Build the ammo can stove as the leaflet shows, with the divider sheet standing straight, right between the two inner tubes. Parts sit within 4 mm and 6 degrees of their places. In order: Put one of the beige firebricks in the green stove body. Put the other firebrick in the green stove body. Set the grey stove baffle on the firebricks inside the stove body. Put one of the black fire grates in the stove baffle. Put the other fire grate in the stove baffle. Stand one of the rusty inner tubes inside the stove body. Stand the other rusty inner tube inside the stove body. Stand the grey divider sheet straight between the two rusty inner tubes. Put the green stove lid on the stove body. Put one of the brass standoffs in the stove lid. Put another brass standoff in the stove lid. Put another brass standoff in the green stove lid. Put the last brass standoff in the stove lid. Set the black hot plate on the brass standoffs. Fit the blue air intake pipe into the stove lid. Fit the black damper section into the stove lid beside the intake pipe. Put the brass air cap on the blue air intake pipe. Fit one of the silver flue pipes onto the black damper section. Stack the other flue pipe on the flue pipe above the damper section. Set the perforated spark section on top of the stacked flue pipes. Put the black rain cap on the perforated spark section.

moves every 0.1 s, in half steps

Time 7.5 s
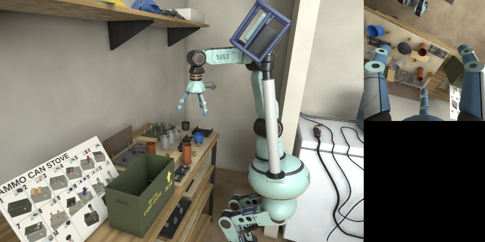C519 R517580526501600500456500410142t500418647i571541647m429541647e599522556

hold
B500502500
B501506502
B502511504
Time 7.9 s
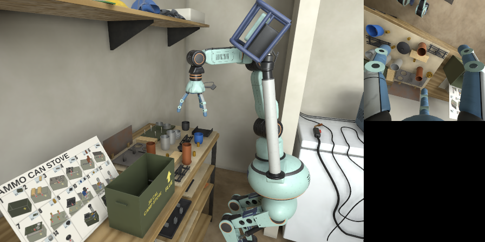C519 R517580525501600500456500410142t500418647i571541647m429541647e598522555

B502517505
B503523506
B503527508
B504530509
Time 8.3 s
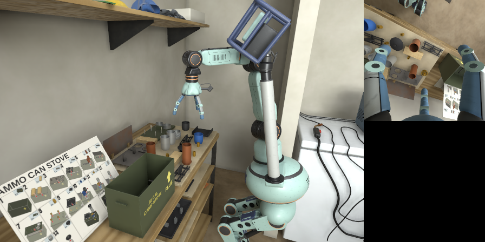C519 R511580514501600500458500409142t500418647i571541647m429541647e593522547

B504533509
B505535510
B505536510
B504535510
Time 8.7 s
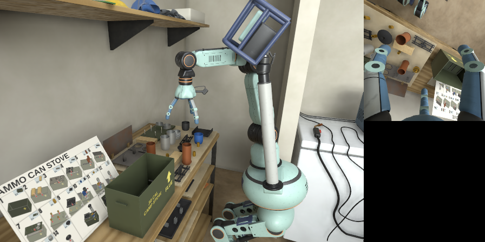C519 R504580498501600500461500408142t500418647i571541647m429541647e585522534

B504534510
B504531510
B504528508
B503525507
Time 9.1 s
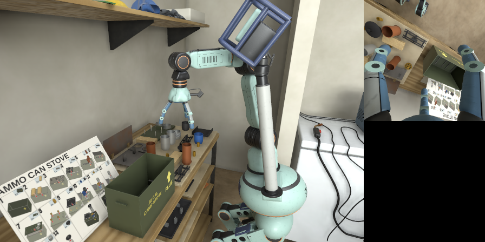C519 R498580484501600500463500407142t500418647i571541647m429541647e578522522

B502520506
B502515504
B502509502
hold
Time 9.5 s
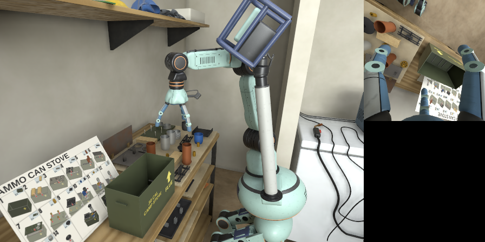C519 R496580477501600500464501407142t500418647i571541647m429541647e574522515

hold
hold
hold
hold
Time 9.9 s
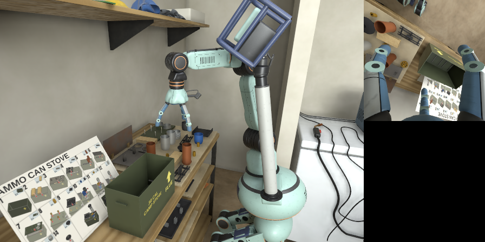C519 R496580478501600500464500407142t500418647i571541647m429541647e574522515

hold
hold
R500496500
R500486500e502488499
R500474500e501472498
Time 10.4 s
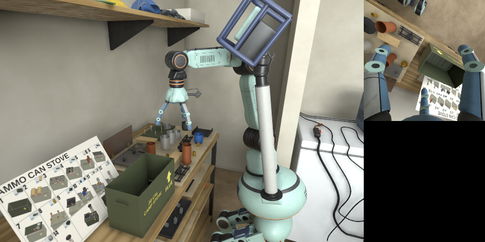C519 R496578478501600500464500407142t500418647i571541647m429541647e574521515

R500462500e501462498
R500452500e501460498
R500450500e501460498
R498456501e499460498
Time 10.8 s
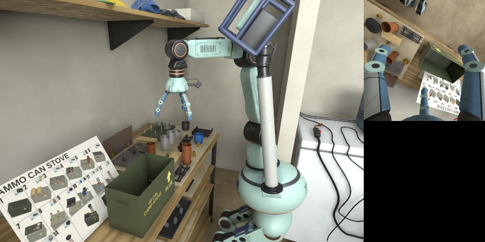C519 R496568478501600500464500407142t500418647i571541647m429541647e574513514

R498456501e499460498
R500456500e501458498
R500460500e502458499
R500460500e502456499
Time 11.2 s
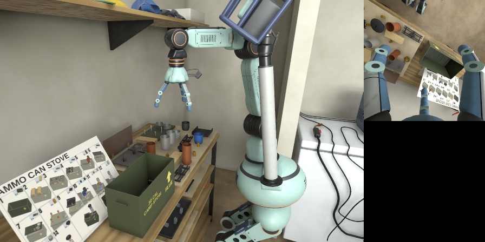C519 R496558478501600500464500407142t500418647i571541647m429541647e574504514

R498460499e502456499
R498460499501500502500e502454499
R500460500e502452499
R500460500e502452499
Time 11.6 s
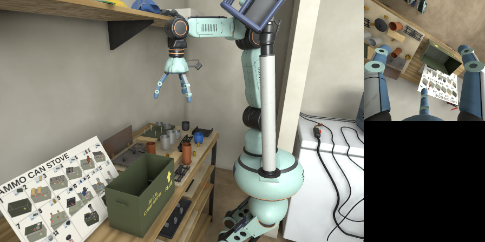C519 R496549478500600500464500407142t500418647i571541647m429541647e575494514

R500470500e501452498
R500482500499500498500e501458498
R500496500
hold
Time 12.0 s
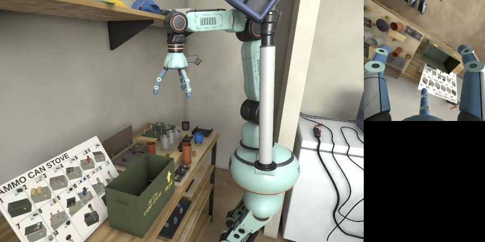C519 R495546478501600500464500407142t500418647i571541647m429541647e575485513

hold
R506494498
hold
R495502506500502500500t500507500i494497500m506497500
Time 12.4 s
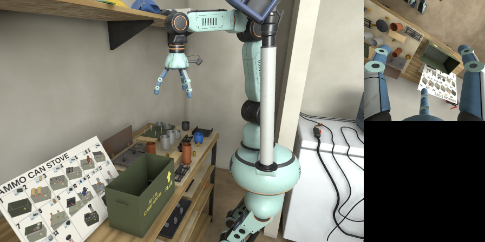C519 R496546478501600500464500407142t500418647i571541647m429541647e575486514

R490512516500508500500t500512500i490494500m510494500
R486522529500514500500t500511500i490494500m510494500
R478536544500524500500t500509499i491495499m509495499
R472548559500532500500t500506500i491495500m509495500
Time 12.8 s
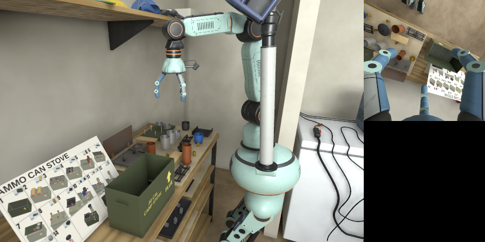C519 R492553486501600500451500413118t500433647i558533647m442533647e574486514

R466554567500536500500t500505500i490495500m510495500
R466554569501536502500t500505500i490494500m510494500
R465556571502536501500t500507500i496498500m504498500
R465556571502536499500t500508500i496498500m504498500
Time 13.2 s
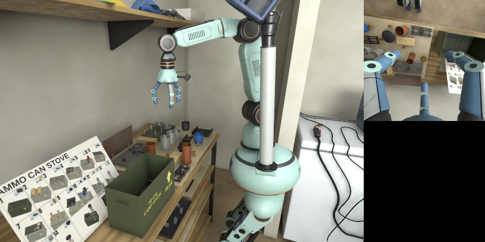C519 R485565501501600500429501430099t500440647i549528647m451528647e570487515

R465558571502538499500t500508500i497498500m503498500
R464556569501536502500t500501500i493496500m507496500
R464556569501536502500t500511500i479488497m521488497
R466556569502538501500t500502500i501500500m499500500
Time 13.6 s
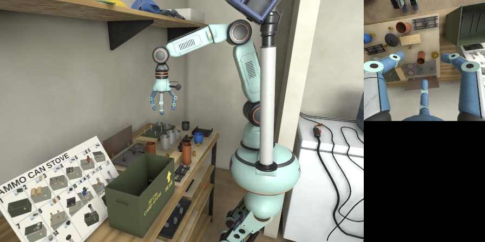C519 R477578516501600499412501452074t500449647i536521646m464521646e561489517

R465558571502538501500i506503500m494503500
R465558571501538502500
R464556569501536502500
R466556569502536501500
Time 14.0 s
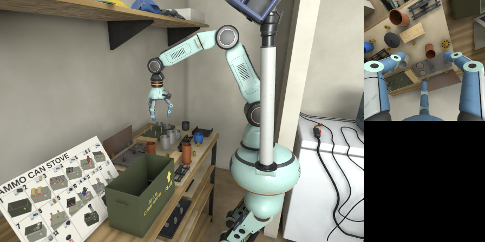C519 R469591532501600499402501479090t500447647i546526647m454526647e550494521

R466556569502536501500
R465558571501538502500
R465556571501538502500
R465558571501536502500
